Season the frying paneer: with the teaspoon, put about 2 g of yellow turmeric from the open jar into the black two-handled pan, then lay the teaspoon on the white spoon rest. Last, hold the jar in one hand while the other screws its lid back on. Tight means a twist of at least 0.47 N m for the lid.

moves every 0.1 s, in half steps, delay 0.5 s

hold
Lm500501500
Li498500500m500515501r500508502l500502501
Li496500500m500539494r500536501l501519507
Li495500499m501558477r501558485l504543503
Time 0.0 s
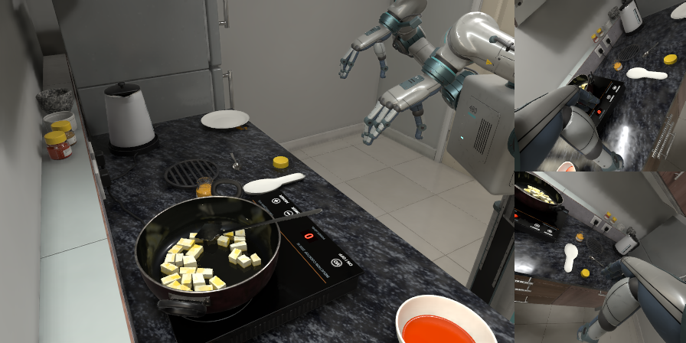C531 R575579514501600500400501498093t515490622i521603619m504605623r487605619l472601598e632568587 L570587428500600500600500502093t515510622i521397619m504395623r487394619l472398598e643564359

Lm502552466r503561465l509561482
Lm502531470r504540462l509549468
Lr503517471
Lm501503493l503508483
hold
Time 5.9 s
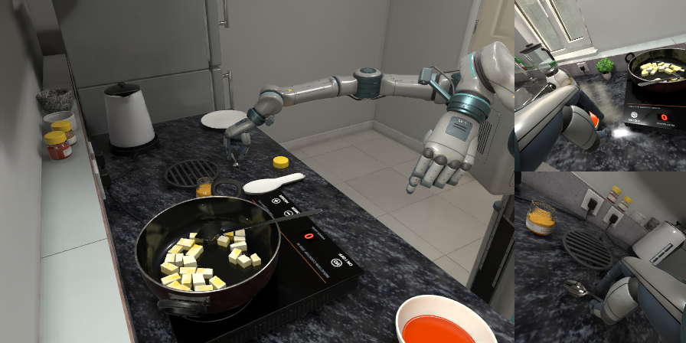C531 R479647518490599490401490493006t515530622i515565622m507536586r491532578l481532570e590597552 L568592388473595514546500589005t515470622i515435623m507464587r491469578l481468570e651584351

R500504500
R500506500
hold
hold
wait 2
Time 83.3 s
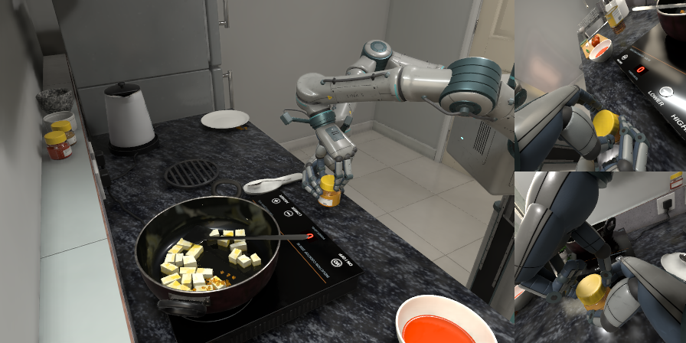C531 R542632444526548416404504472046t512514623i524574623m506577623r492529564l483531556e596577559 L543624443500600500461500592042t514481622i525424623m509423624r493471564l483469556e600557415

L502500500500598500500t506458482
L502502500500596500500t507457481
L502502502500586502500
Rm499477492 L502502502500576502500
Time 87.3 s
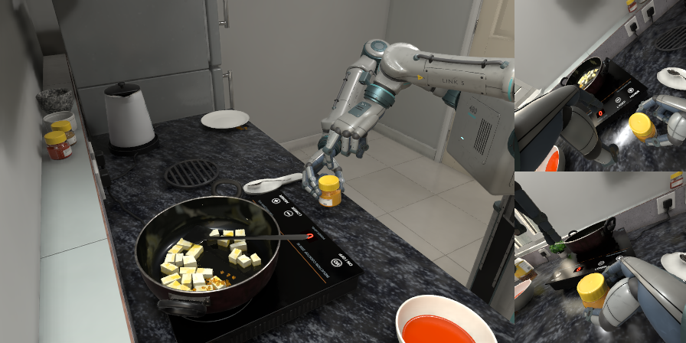C531 R542632444526548416404504472046t518515623i523576623m505577623r492529564l483531556e596577558 L548600430500600500589500545072t515496622i524409622m506409623r491469579l482468570e629551375

R484486506500506500500
R468476511500510500500
R454468513500516502500
R436462517502522502500t502546479
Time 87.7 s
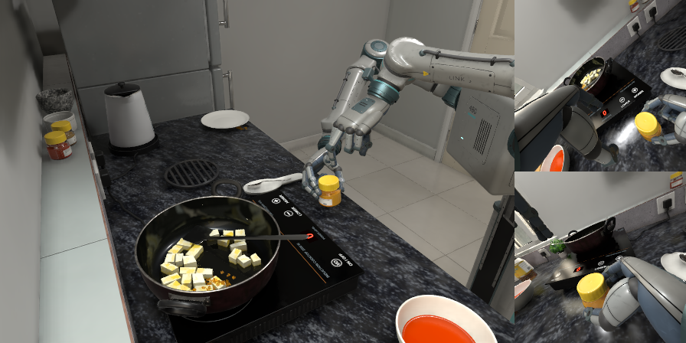C531 R542632444526548416404504473046t518515622i523576623m505577623r492529564l483531556e596577558 L548599428500600500589500545072t515496622i524409622m506409623r491469579l482468570e630551374

R422460522502528500500
R414466524502530502500
R412474524502532502500
R412484524504532502500t502546480
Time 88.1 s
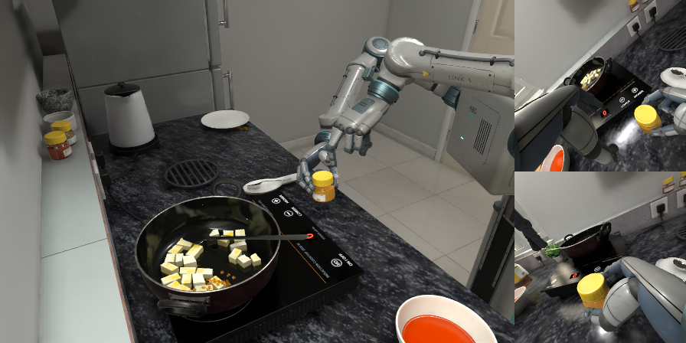C531 R537629446521548415403504478046t517515622i523576623m505577623r492529564l483531556e597575558 L548599428500600500589500545072t515496622i524409622m506409623r491469579l482468570e630551374

R409490526504532502500
R408500524502532502500e481510460
R410510524502532502500e477522458
R410518524502532500500e477526450
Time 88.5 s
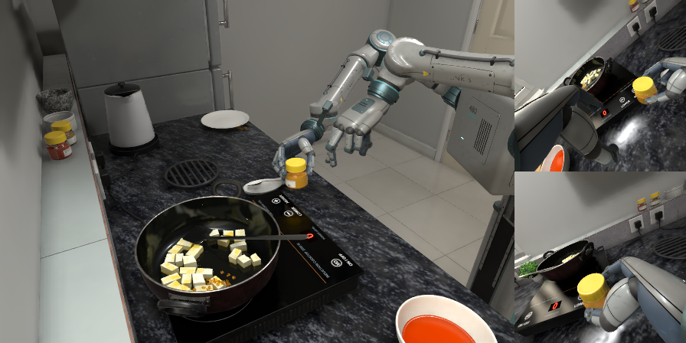C531 R517621451501550413400503501046t516516622i523576623m505577623r492529564l483531556e597568552 L548599428500600500589500545072t515496622i524409622m506409623r491469579l482468570e630551374

R410526524502534502500e475532443
R414536522502532502500e475540437
R418542520502530502500e477550430
R424550520502528500500e481562430
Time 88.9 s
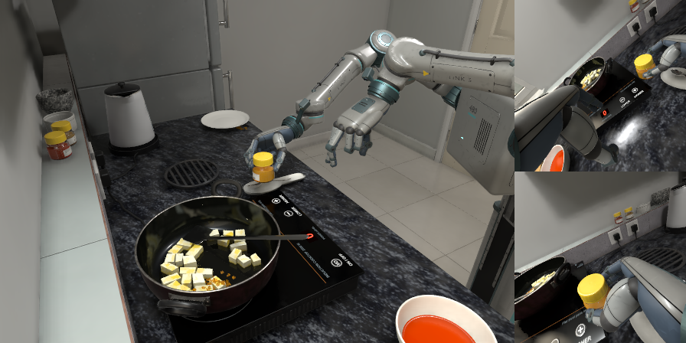C531 R499620456483551416402502521046t514516622i524576623m505578623r492529564l483531556e594567545 L548599428500600500589500545072t515496622i524409622m506409623r491469579l482468570e630551374

R434554517502524500500
R452552511502518502500
R466550509502514502500
R482544506
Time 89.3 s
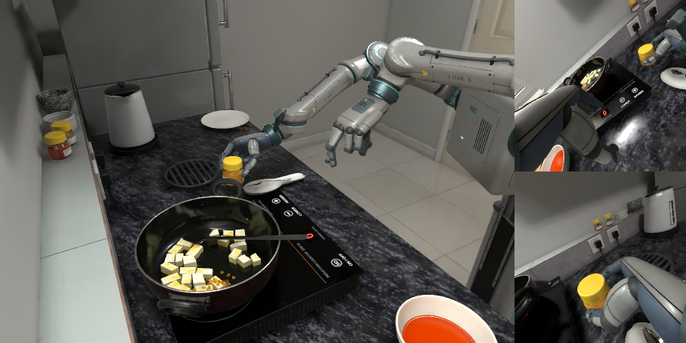C531 R477628462461553424411500546046t514516622i524576623m505578623r492529564l483531556e588576529 L548599428500600500589500545072t515496622i524409622m506409623r491469579l482468570e630551374

R492536502
R498524500
R500516500
R500510500
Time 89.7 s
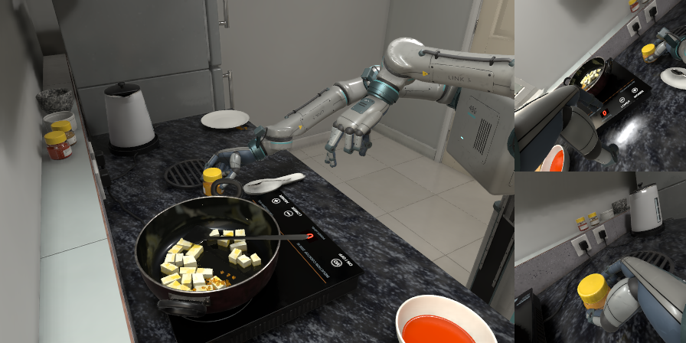C531 R466638465451553431418499557046t514516622i524576623m505578623r492529564l483531556e586591517 L548599428500600500589500545072t515496622i524409622m506409623r491469579l482468570e630551374

hold
hold
R500510500
hold
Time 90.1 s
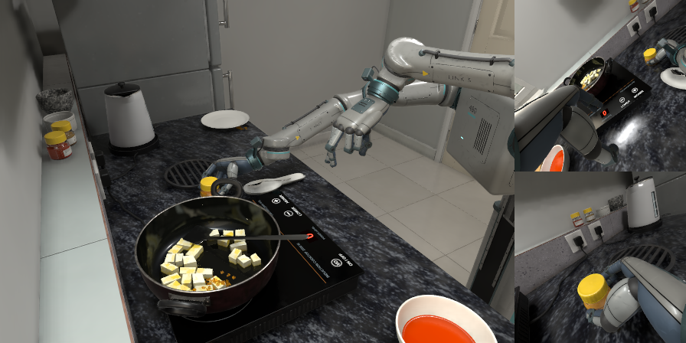C531 R464644465450553432419499558046t514516622i524576623m505578623r492529564l483531556e586597515 L548599428500600500589500545072t515496622i524409622m506409623r491469579l482468570e630551374

hold
R500508498t503537487i497479496m500479493
R500506498t500513497i499493499m500493498
R500504500t500499500i500501500m500501500r500500501l499500500
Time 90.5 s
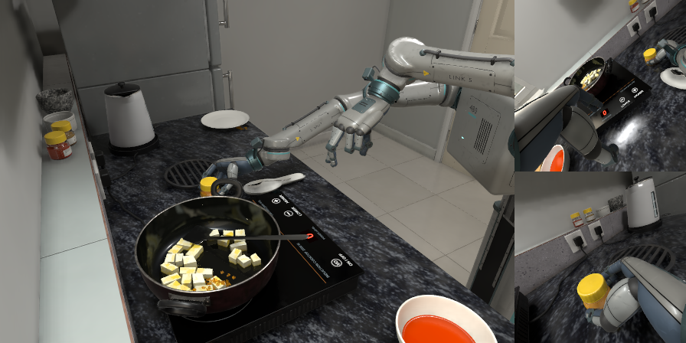C531 R464644465450553432419498558046t515516622i524576623m506578623r492529564l483531556e586597514 L548599429500600500589500545072t515496622i524409622m506409623r491469579l482468570e630551374

R500502500t500497500i500503500m500503500r500499500l499500500
Rt500495499i500504500m500505500r500500499l501500500
Rt500485498i499514499m500516499r500500504l500500502
Rt500487499i499517498r499502510l500500506
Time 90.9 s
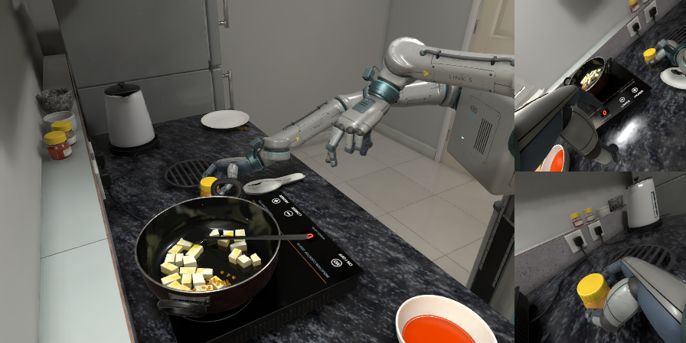C531 R464644465450553432419498558047t515515622i524576623m506578623r492529564l483531556e586597514 L548599429500600500589500545072t515496622i524409622m506409623r491469579l482468570e630551374

R500498500t500494500i500509500m501507500l500500507
R502496502m501499500r500502508l500500510
R506490506t500503501i500497501r500502505l500501507
R510484512t500502500l500501506
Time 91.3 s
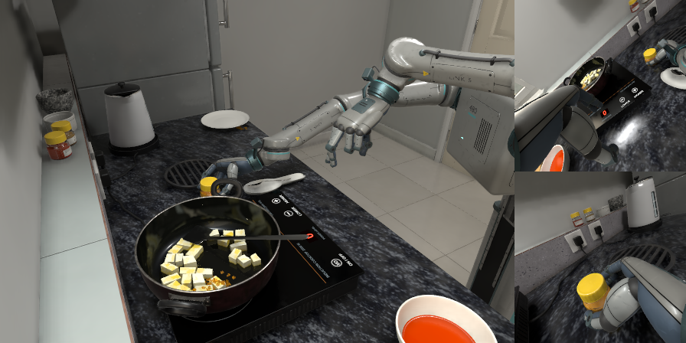C531 R465644465450553432419499558060t515508622i524583623m506585623r492528565l483531556e586597514 L548599428500600500589500545072t515496622i524409622m506409623r491469579l482468570e630551374

R514476520i500499500r500501502
R519468528l500501502
R523462530l500500502
R527454531l500500502
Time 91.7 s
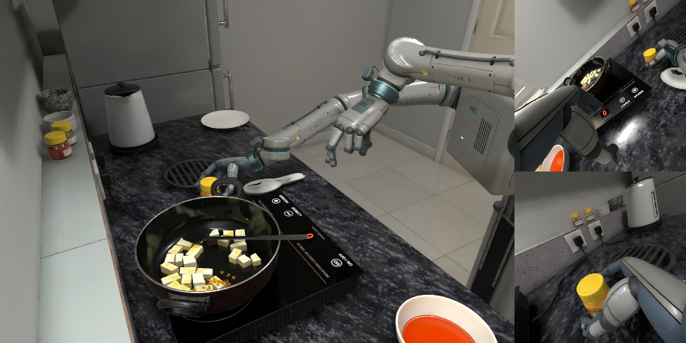C531 R465644466450553432419499558075t515502622i524592622m506592623r492530575l482531565e586596515 L548599428500600500589500545072t515496622i524409622m506409623r491469579l482468570e630551374

R531448533
R537440535
R541436533
R539438529
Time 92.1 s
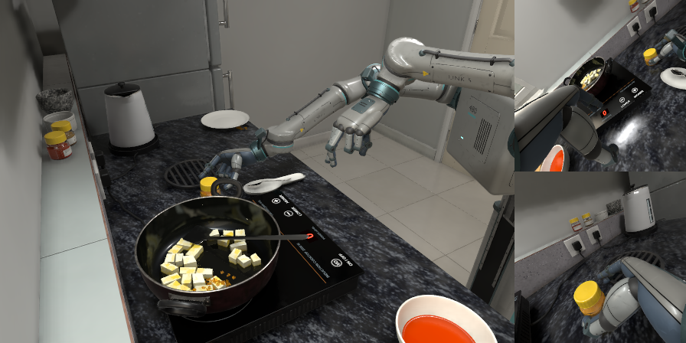C531 R468638470450553432419499559072t515504622i524591623m506591623r492532578l482532569e586587522 L548599428500600500589500545072t515496622i524409622m506409623r491469579l482468570e630551374

R533448525
R522466518
R514478512
hold
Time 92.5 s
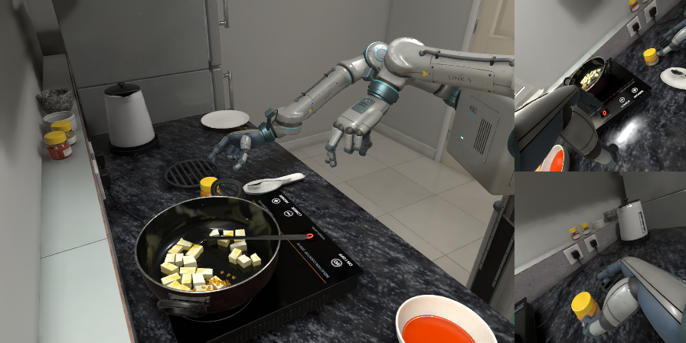C531 R476624478450553432419499559072t515504622i524591623m506591623r492532578l482532570e591570536 L548599429500600500589500545072t515496622i524409622m506409623r491469579l482468570e630551374

hold
hold
R500500500
hold
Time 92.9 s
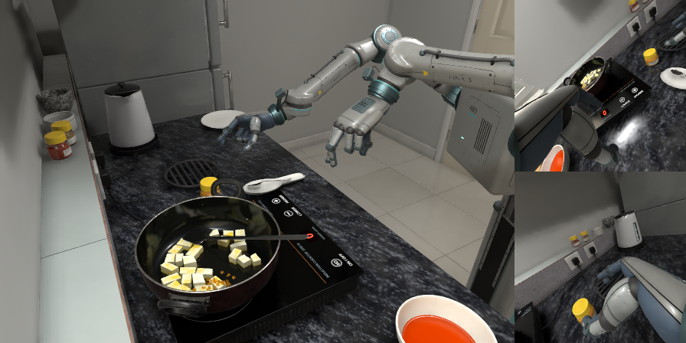C531 R482616482450553432419499559072t515504622i524591623m506591623r492532578l482532570e595563541 L548599428500600500589500545072t515496622i524409622m506409623r491469579l482468570e630551374

hold
hold
hold
hold
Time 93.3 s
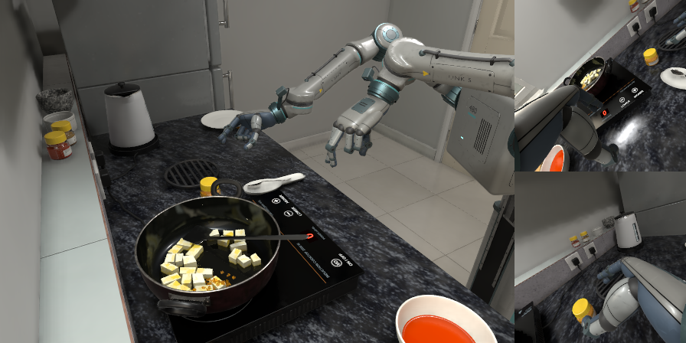C531 R482615483450553432419499558072t515504622i524591623m506591623r492532578l482532570e596562542 L548599428500600500589500545072t515496622i524409622m506409623r491469579l482468570e630551374

hold
hold
hold
hold
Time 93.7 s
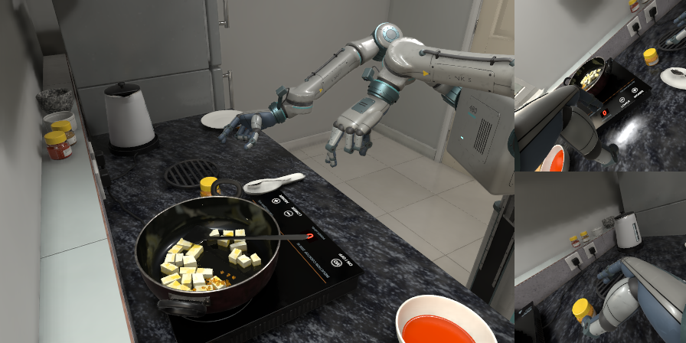C531 R482615483450553432419499558072t515504622i524591623m506591623r492532578l482532570e596562542 L548599428500600500589500545072t515496622i524409622m506409623r491469579l482468570e630551374

hold
hold
hold
hold
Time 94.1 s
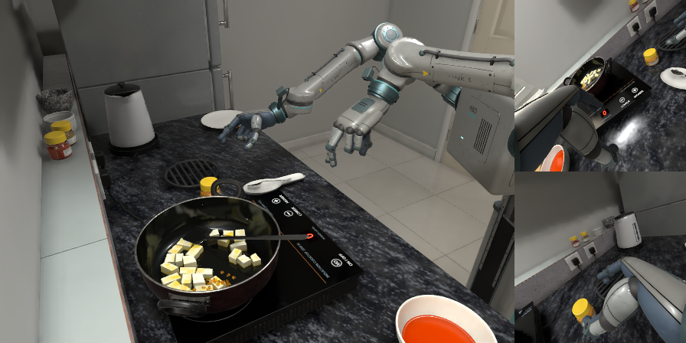C531 R482615483450553432419499558072t515504622i524591623m506591623r492532578l482532570e596562542 L548599428500600500589500545072t515496622i524409622m506409623r491469579l482468570e630551374

hold
hold
hold
hold
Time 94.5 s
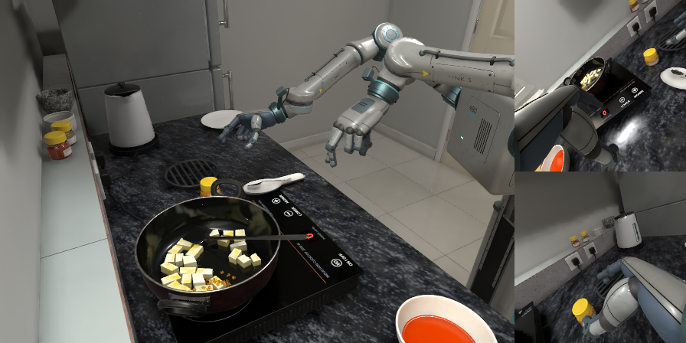C531 R482615483450553432419499558072t515504622i524591623m506591623r492532578l482532570e596562542 L548599428500600500589500545072t515496622i524409622m506409623r491469579l482468570e630551374

done
